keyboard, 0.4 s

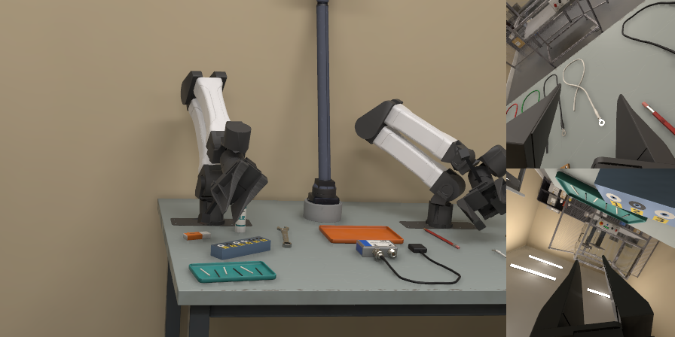R -26 425 1699, 16 27 -95, 76 58 30, 31. L 570 420 1880, -1 38 -93, -73 63 26, 75. Camera 523, 1 19 98, 100 -6 0

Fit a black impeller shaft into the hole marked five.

R> d16 f4 s23 i10 e2 l7 x16
